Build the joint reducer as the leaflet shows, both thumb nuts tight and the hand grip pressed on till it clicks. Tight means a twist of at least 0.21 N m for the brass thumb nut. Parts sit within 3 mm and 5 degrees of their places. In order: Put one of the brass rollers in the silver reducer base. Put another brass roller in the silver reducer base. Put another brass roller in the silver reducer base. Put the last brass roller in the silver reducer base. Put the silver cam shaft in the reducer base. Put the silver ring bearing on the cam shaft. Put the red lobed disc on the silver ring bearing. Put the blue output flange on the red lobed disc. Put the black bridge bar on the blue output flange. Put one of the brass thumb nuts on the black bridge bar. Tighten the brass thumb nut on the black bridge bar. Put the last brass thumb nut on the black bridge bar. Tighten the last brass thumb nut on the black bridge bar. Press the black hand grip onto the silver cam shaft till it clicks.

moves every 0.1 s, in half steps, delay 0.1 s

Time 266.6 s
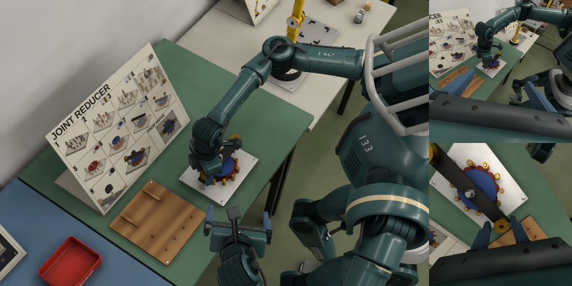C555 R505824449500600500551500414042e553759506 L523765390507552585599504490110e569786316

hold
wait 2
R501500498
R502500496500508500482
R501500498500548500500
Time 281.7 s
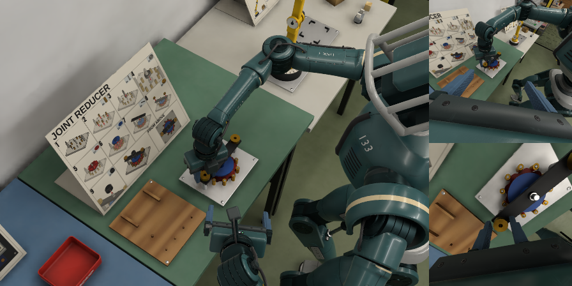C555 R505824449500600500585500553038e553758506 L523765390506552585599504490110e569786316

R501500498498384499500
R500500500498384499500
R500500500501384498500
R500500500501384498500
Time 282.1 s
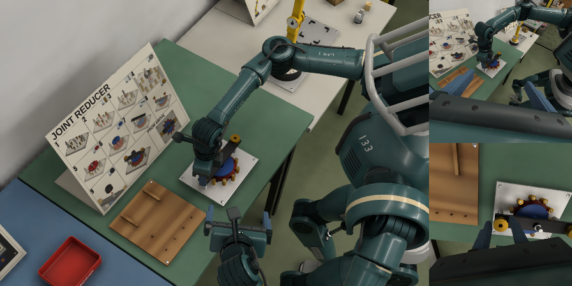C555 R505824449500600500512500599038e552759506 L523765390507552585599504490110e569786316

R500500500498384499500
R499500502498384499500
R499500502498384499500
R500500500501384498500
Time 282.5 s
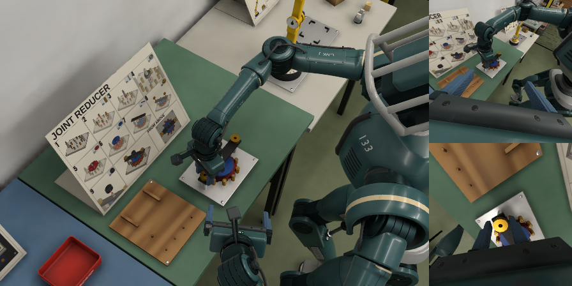C555 R505824449500600500431500572038e552759506 L523765390507552585599504490110e569786316

R500500500501384498500
R500500500498384499500
R500500500498384499500
R500500500501382498500
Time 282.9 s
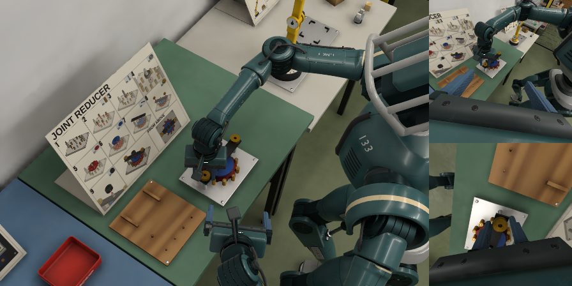C555 R505824449500600500400500493038e552759506 L523765390507552585599504490110e569786316

R500500500501382498500
R500500500498384499500
R500500500498384499500
R500500500501384498500
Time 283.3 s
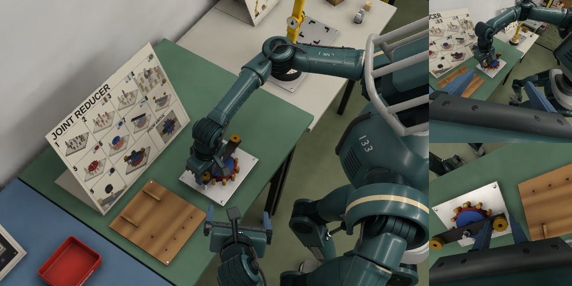C555 R505824449500600500443500418038e552759506 L523765390507552585599504490110e569786316

R500500500501384498500
R500500500498384499500
R500500500498384499500
R500500500500392500500
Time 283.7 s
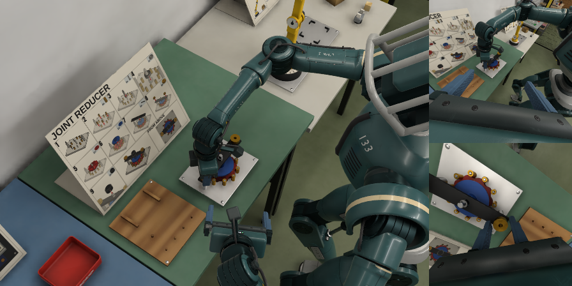C555 R505824449499600500527500404038e553759506 L523765390507552585599504490110e569786316

R501500498500432500500
R500500500
hold
R500500500500500500500
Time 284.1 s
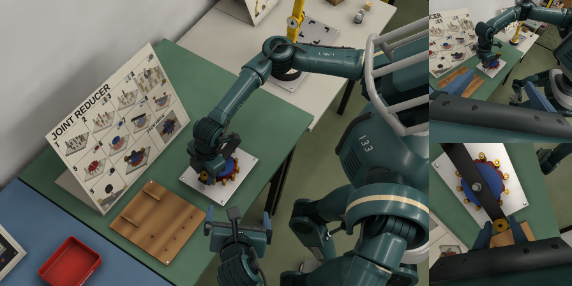C555 R505824449499600499564500423038e553759506 L523765390507552585599504490110e569786316

hold
R500500500500508500486
R500500500500550500500
R500500500502594501500
R500500500502612501500
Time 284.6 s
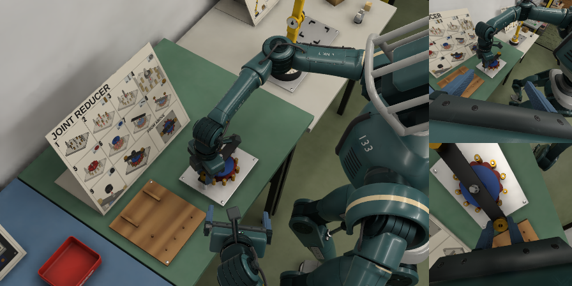C555 R505824449499600499550500414029e553759506 L523765390507552585599504490110e569786316

R500500500502616501500
R500500500500616500495
R500500500501616503500
R500500500501618503500
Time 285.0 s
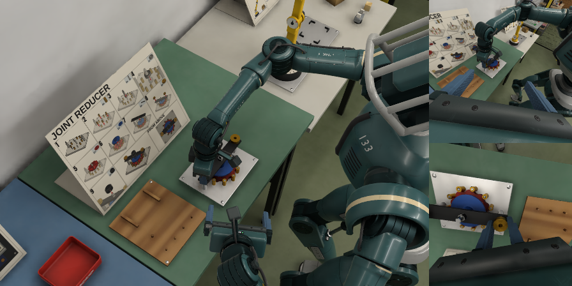C555 R505824449500600500467500406028e553759506 L523765390507552585599504490110e569786316

R500500500499616502500
R500500500499616502500e497494497
R500500500499616502500
R500500500501616503500
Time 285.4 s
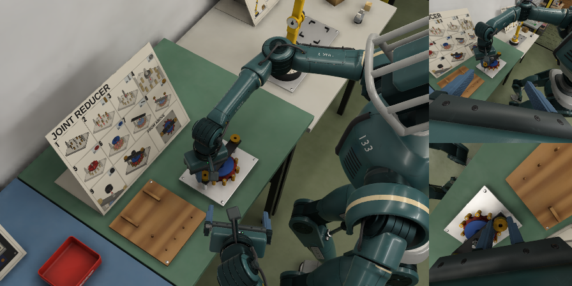C555 R505824449500600500406500466028e552759506 L523765390507552585599504490110e569786316

R500500500502616501500
R500500500502616501500
R500500500501618503500
R500500500501618503500
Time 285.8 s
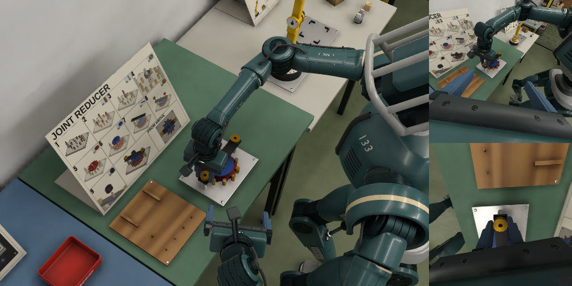C555 R505824449501600500414501551028e552759505 L523765390507552585599504490110e569786316

R500500500501616503500
R500500500501616503500
R500500500502616501500
R500500500502616501500
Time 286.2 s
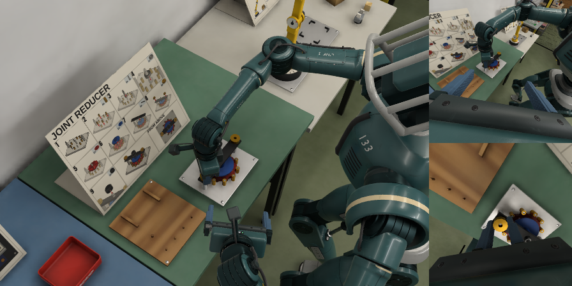C555 R505824449500600500485500599028e553759506 L523765390507552585599504490110e569786316

R500500500502616501500
R500498500502618501500
R500498500502616501500
R500498500501616503500
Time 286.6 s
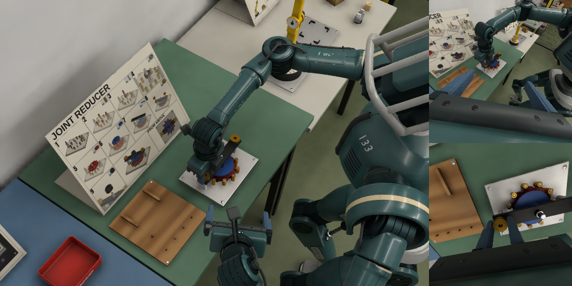C555 R505824449500600500567500574028e553759506 L523765390507552585599504490110e569786316

R500498500501618503500e501492503
R500498500499616502500
R500498500500600500514
R500498500500520500510
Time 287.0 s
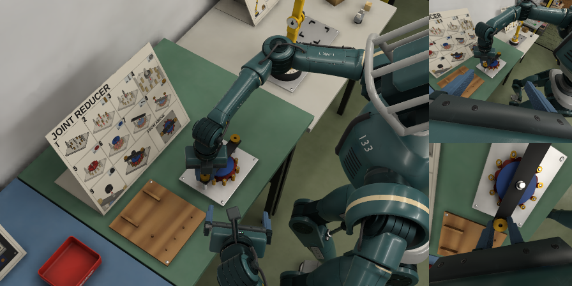C555 R505824449500600500600500495028e553758506 L523765390507552585599504490110e569786316

R500500500500434500500
R500500500500396500500
R500500500499388497500
R500500500499388497500
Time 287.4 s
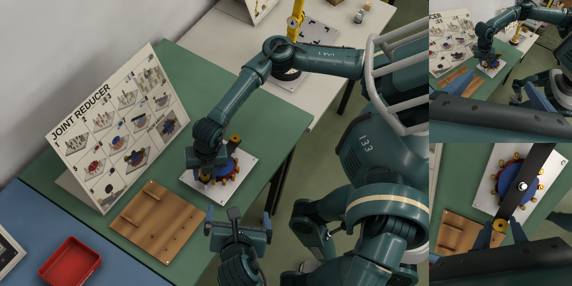C555 R505824449500600500598500521038e553758506 L523765390506552585599504490110e569786316

R500502500500388500500
R500500500500388500500
R500500500498388499500
R500500500498388499500
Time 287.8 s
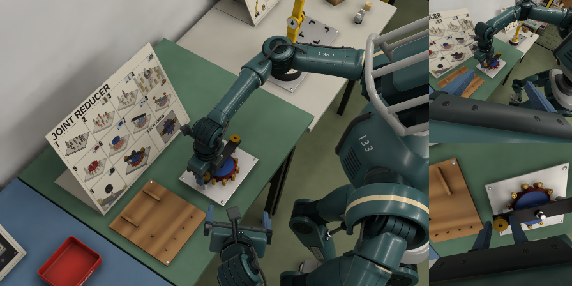C555 R505824449500600500548500588038e552759506 L523765390507552585599504490110e569786316

R500500500500388500500
R500500500501388498500
R500500500501388498500
R500500500498388499500
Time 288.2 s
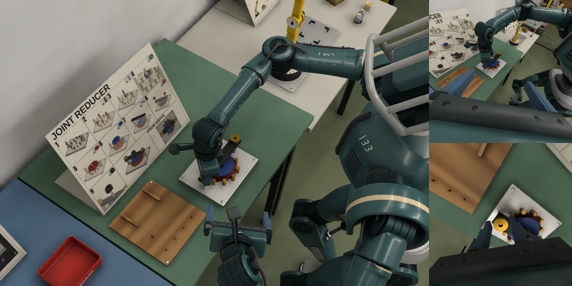C555 R505824449500600500466500594038e552759506 L523765390507552585599504490110e569786316

R500500500498388499500
R500500500501388498500
R500500500501388498500
R500500500498388499500
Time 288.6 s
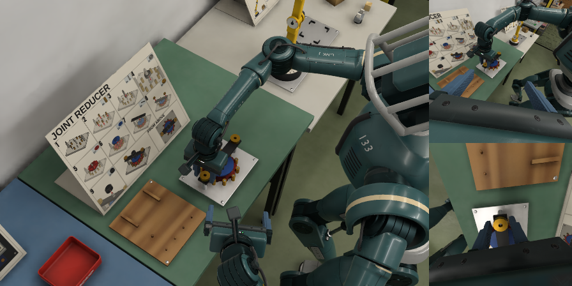C555 R505824449500600501407500536038e552759505 L523765390507552585599504490110e569786316

R499500502498388499500
R499500502501388498500
R500500500501388498500
R501500498498388499500
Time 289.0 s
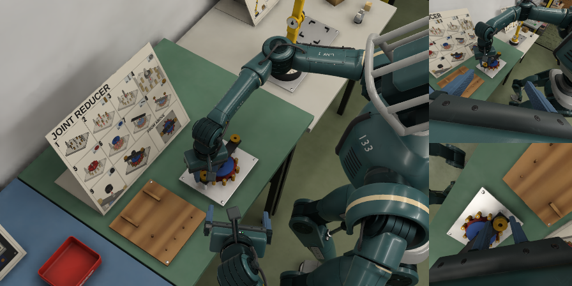C555 R505824449500600501412500453038e552759506 L523765390507552585599504490110e569786316

R500500500498388499500
R500500500501390498500
R500500500501390498500
R500500500498388499500
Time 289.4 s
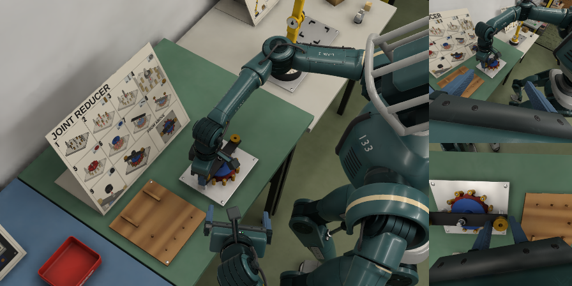C555 R505824449500600500477500403038e553759506 L523765390507552585599504490110e569786316

R500500500498402499486
R500500500500480500500
R500500500502564501500
R500500500502604501500
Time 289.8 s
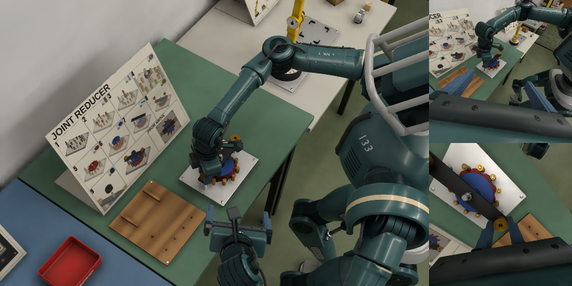C555 R505824449500600500532500405029e553759506 L523765390507552585599504490110e569786316

R500500500502610501500
R500500500502610501494
R500500500501610503500
R500500500501610503500
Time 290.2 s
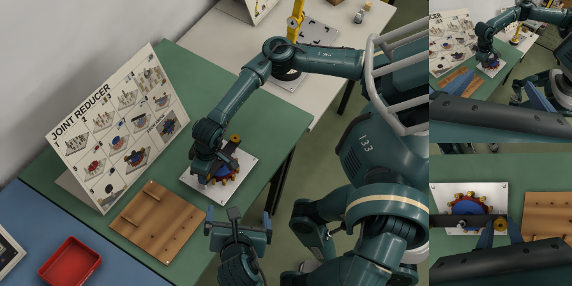C555 R505824449500600500454500411029e553759506 L523765390507552585599504490110e569786316

R500500500502608501500
R500500500500608500500
R500500500500610500500e500494500
R500500500502610501500
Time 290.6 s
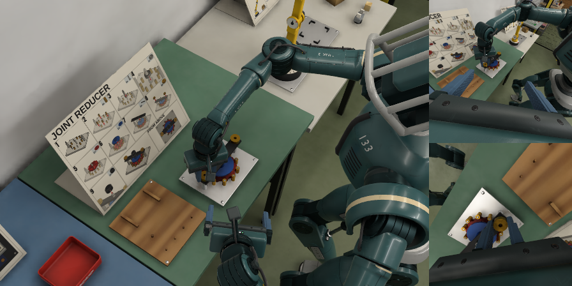C555 R505824449500600500403500474029e553759506 L523765390507552585599504490110e569786316

R500500500502608501500
R500500500501608503500
R500500500501602503500
R500500500501564503500
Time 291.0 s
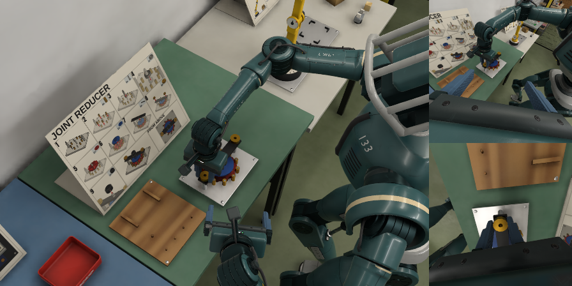C555 R505824449501600500416501554029e552759505 L523765390507552585599504490110e569786316

hold
R500500500500504500500
hold
hold
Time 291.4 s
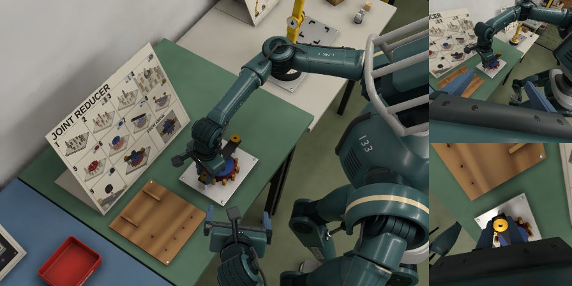C555 R505824449501600500435500576029e552759506 L523765390506552585599504490110e569786316

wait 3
R500502500
hold
hold
R500502500500520500490
R500502500500542500500
R500502500500550500500
R500502500502550501500
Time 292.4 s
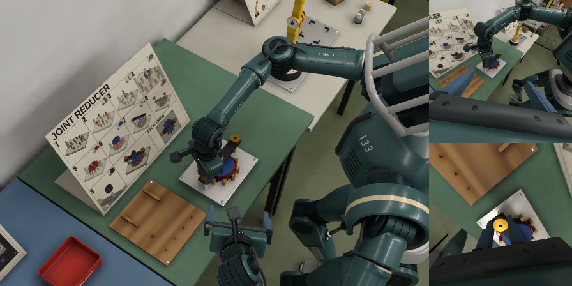C555 R505824449501600500451501587028e552759506 L523765390506552585599504490110e569786316

R500502500502550501500
R500502500502550501500
R500502500502550501500
R500502500502548501500
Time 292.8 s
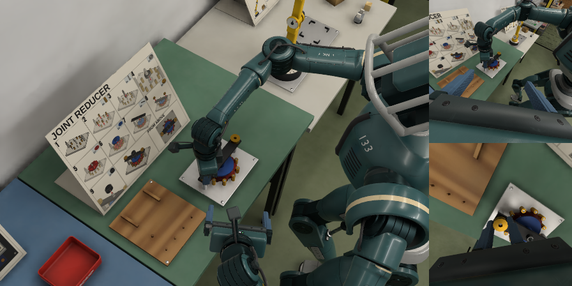C555 R505824449501600499488501599028e552759506 L523765390507552585599504490110e569786316

R500502500502536501500
R500502500502524501500
R500500500500490500500
hold
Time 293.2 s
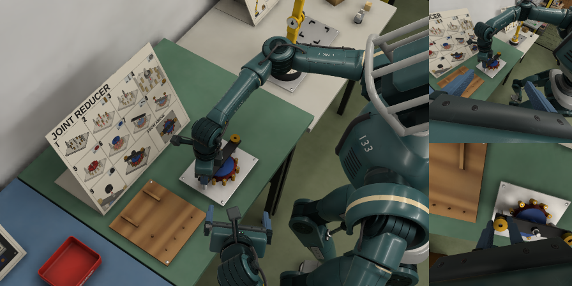C555 R505824449501600500510500600028e552759506 L523765390506552585599504490110e569786316

hold
hold
hold
R500500500500514500500
R500500500500528500500
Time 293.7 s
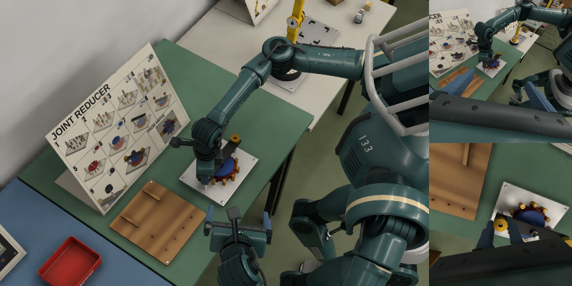C555 R505824449501600500503500600028e552759506 L523765390507552585599504490110e569786316

R500500500500522500500
R500500500500510500500
hold
hold
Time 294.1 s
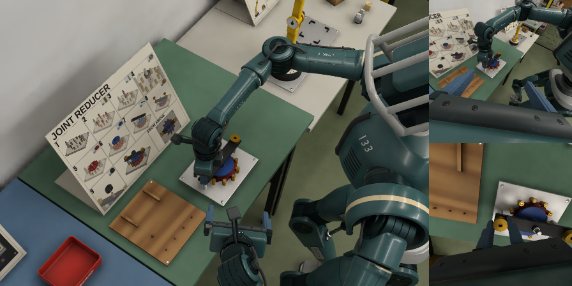C555 R505824449501600499516500599028e552759506 L523765390506552585599504490110e569786316

R500500500500512500500
R500500500500522500500
R500500500500516500500
hold
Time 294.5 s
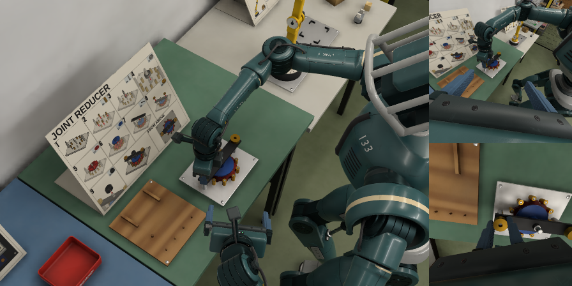C555 R505824449501600499524501597028e552759506 L523765390506552585599504490110e569786316

hold
R500500500500502500515
R500500500500502500511
hold
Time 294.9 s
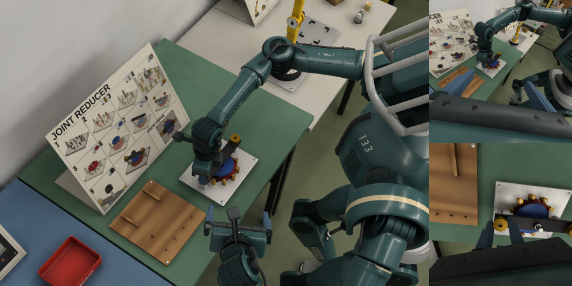C555 R505824449501600499526501597034e552759506 L523765390507552585599504490110e569786316

hold
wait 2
R500476500
R500454504
R504448521502500505500
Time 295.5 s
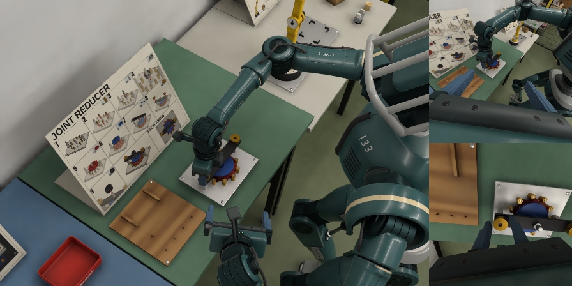C555 R505822449501600499526501597039e552758506 L523765390507552585599504490110e569786316

R509456539501498512521
R515470566502496516500
R520486588504496519500
R520498598504496521500
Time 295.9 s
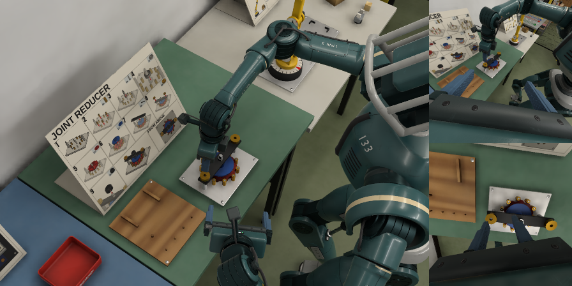C555 R507813457493600500524501597053e556752517 L523765390507552585599504490110e569786316

R519504600504496521500
R514506602504496521500
R507504602504496521500
R500504603504496521500
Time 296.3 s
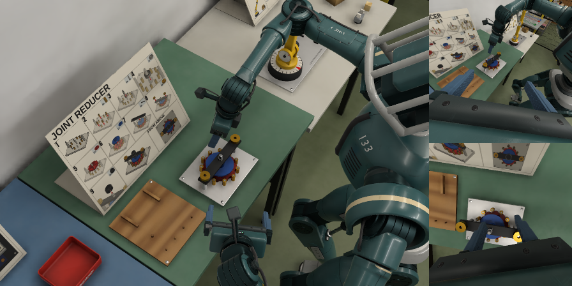C555 R511813480476597503521502598060e568750538 L523765390507552585599504490110e569786316

R493506604504494521500
R482506604504494521500e571502558
R473506602506496522500
R462504597505496524500
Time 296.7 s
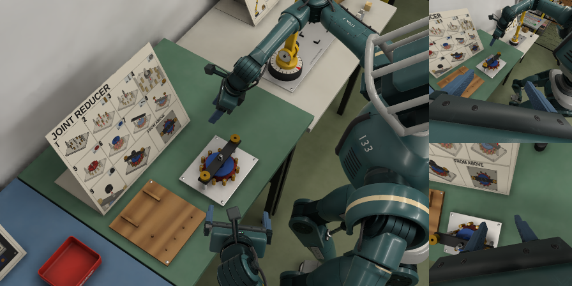C555 R510814503459591504517503598060e583752553 L523765390507552585599504490110e569786316

R454504593503496523500
R443504589503496523500
R433504582503496523500
R425504576506496522500e496508498
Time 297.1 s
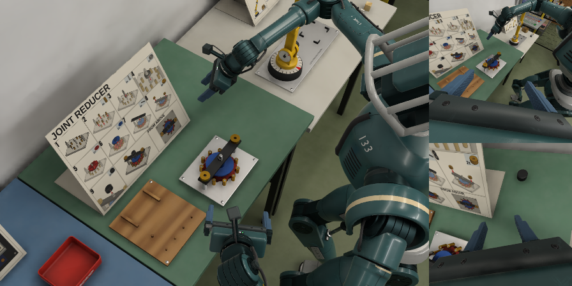C555 R500815523444583505514503599060e593755559 L523765390506552585599504490110e569786316

R419502569506496522500e483508490
R413502562503494523500e476516485
R413508558503496523500e468522479
R415522554505496524500e456530472
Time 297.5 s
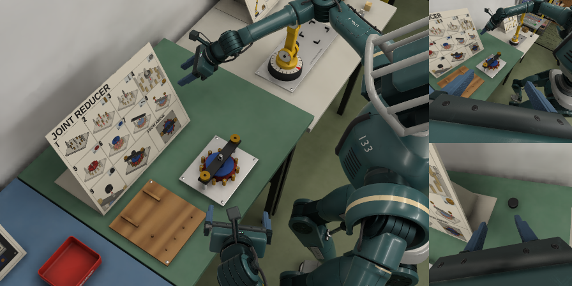C555 R483815540431572506510501600060e590757557 L523765390506552585599504490110e570786316

R421534546503496523500e452538466
R439544534502496521500
R460552522503496519500
R478550510501498512500
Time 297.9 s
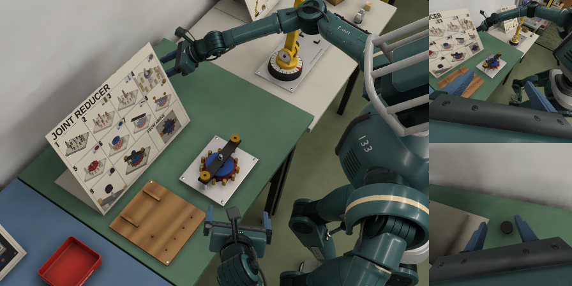C555 R466822550420559505507500600060e581765551 L523765390506552585599504490110e569786316

R488538501
R496520500
R498506499
hold
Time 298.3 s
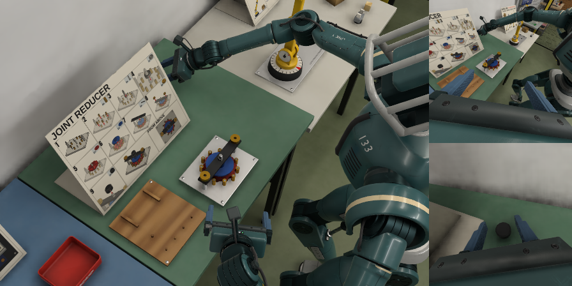C555 R463830552417555505506499600060e578770547 L523765390507552585599504490110e569786316

hold
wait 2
Re508518501
R499500497e513530501
Re513532499
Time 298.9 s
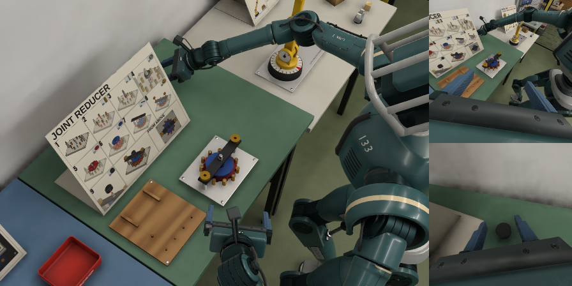C555 R463830552417555505506500600060e579772547 L523765390507552585599504490110e569786316

R500500500e510528498
Re511530496
Re510532493
Re510532493
